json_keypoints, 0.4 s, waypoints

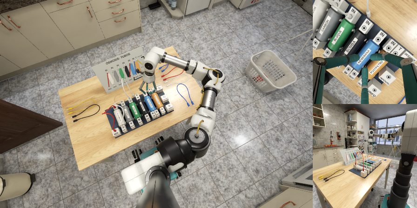R 482 -170 197, -7 17 -98, 13 -98 -18, 27, tips 0 -20 199, 18 10 200, -17 10 200. Base. Camera 46 -34 1122, 32 -15 -93, -44 -90 0
{"arm": {"points": [490.2, -191.4, 314.9, 479.2, -147.5, 201.3, 485.1, -193.4, 192.7], "thumb": [0.0, -19.7, 199.5], "index": [17.6, 9.8, 199.9], "middle": [-17.2, 9.9, 199.7]}, "base": [0.0, 0.0, 0.000]}

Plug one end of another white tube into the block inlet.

{"arm": {"points": [547.6, -207.6, 308.8, 544.1, -151.4, 200.3, 522.6, -191.8, 190.2], "thumb": [0.0, -19.6, 199.5], "index": [17.6, 9.6, 199.9], "middle": [-17.2, 9.7, 199.7]}, "base": [0.0, 0.1, 0.000]}
